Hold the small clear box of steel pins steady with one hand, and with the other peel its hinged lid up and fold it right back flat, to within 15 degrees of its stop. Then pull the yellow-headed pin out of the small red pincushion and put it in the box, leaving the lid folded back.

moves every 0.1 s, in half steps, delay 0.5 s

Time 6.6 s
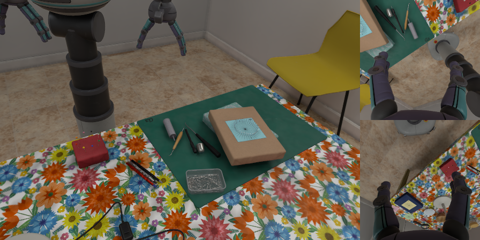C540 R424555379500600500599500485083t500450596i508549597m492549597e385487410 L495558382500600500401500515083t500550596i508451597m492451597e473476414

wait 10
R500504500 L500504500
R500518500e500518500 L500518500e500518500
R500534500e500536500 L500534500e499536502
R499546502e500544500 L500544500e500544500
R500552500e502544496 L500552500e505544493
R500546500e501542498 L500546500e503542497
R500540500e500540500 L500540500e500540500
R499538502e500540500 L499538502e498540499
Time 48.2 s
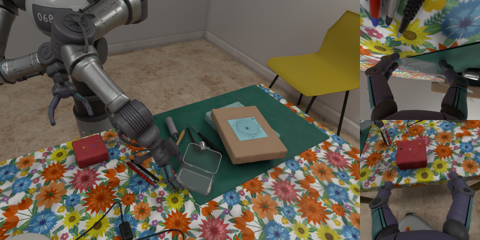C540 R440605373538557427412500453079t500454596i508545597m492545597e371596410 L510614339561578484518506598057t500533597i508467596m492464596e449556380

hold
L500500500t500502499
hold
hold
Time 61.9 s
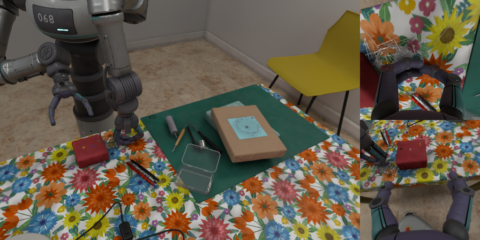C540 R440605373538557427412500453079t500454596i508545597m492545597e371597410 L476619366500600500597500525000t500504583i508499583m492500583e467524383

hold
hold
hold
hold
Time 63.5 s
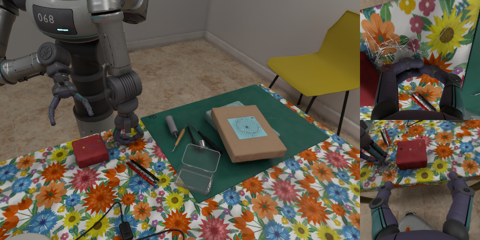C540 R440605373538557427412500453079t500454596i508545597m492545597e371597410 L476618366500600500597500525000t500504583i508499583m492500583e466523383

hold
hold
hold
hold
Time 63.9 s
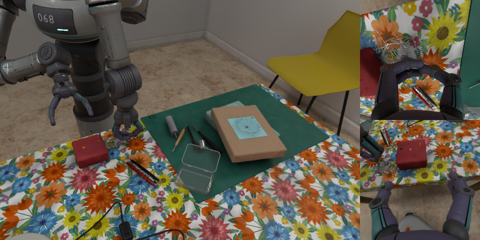C540 R440605373538557427412500453079t500454596i508545597m492545597e371597410 L476614366500600500597500525000t500504583i508499583m492500583e465521385

hold
hold
hold
hold
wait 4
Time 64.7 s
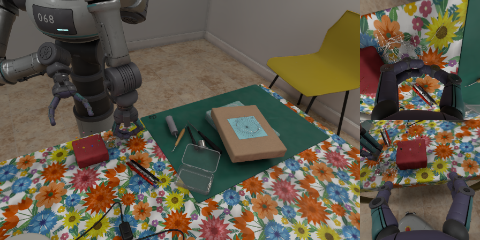C540 R440605373538557427412500453079t500454596i508545597m492545597e371597410 L476613366500600500597500525000t500504583i508499583m492500583e464520386

hold
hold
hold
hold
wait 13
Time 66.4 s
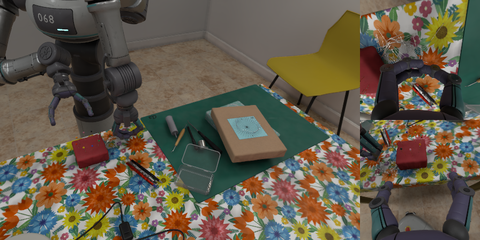C540 R440605373538557427412500453079t500454596i508545597m492545597e371597410 L476613366500600500597500525000t500504583i508499583m492500584e464520386

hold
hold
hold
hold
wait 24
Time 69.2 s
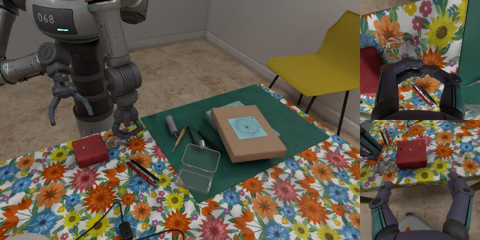C540 R440605373538557427412500453079t500454596i508545597m492545597e371597410 L476613366500600500597500525000t500504583i508499583m492500584e464520386

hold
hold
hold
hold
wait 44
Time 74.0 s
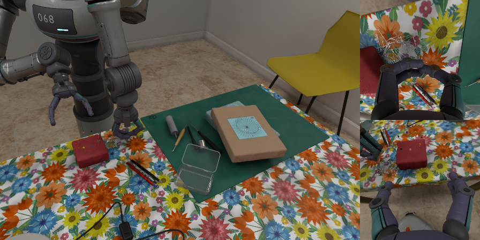C540 R440605373538557427412500453079t500454596i508545597m492545597e371597410 L476613366500600500597500525000t500504583i508499583m492500584e464520386

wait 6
R514502493500504500500t500499500i500501500m500501500 L504490500500502500500t500496497i500503499m500503498
R526506485500510500500 L509484499500506500500t500490492i500508495m500508494
R533510479500512500500t500499500i500501500m500501500 L518480499500508500500t500485486i500512491m500513490
R537514474500512500500 L526476494500508500500t500484484i500513490m500514489
R537518468500512500500 L536478491500508500500
R534520465500512500500 L544482493500508500500t500490491i500510494m500510493
R527520466500510500500 L544486493498508499500t500491493e514500497
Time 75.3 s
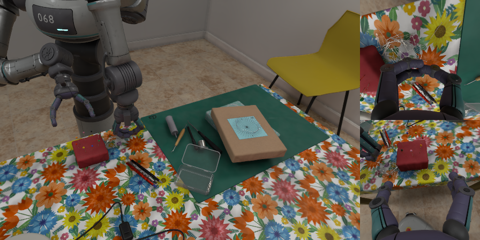C540 R442605372537557427411500455080t500454596i508545597m492545597e373597410 L477612366500600500597500524000t500504583i508499583m492500583e464519386

R520522469500510500500 L540490493500508500500e507504494
R512518472 L528496495501508498500t500507506i500493505m500490506
R509514480 L519498497500506500500
R505508489 L510498498500504500500
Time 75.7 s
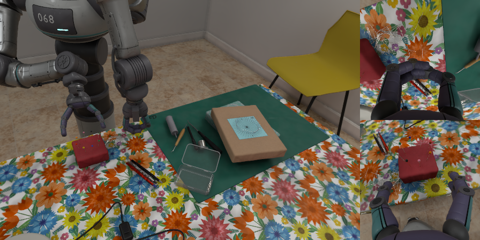C540 R451609364529557423406500465082t500453596i508546597m492546597e385596408 L485607364500600500598500517000t500495577i508506579m492507579e468516388

Li500495502
hold
hold
hold
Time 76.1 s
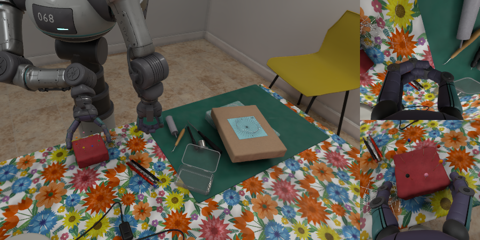C540 R454613359525557422405500469082t500453596i508546597m492546597e390594408 L491606363500600500599500512000t500496580i508505582m492507581e470517387

hold
hold
hold
Lm500499501
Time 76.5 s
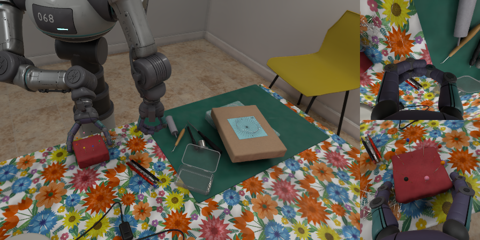C540 R454614358525557422405500469082t500453596i508546597m492546597e391594408 L492606363500600500599500511000t500498582i508502583m492501584e470517387

hold
hold
hold
hold
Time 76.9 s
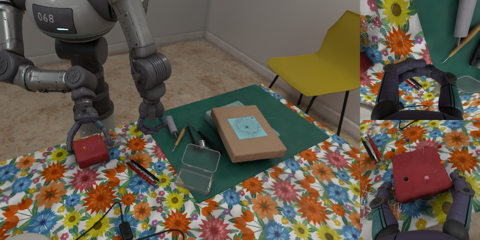C540 R454614358525557422405500469082t500453596i508546597m492546597e391594408 L492606363500600500599500511000t500499582i508502583m492501584e470517387

hold
hold
hold
hold
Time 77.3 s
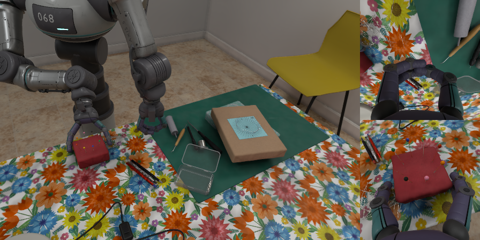C540 R454614358525557422405500469082t500453596i508546597m492546597e391594408 L492606363500600500599500511000t500499582i508502583m492501584e470517387

hold
hold
hold
Ri500500501
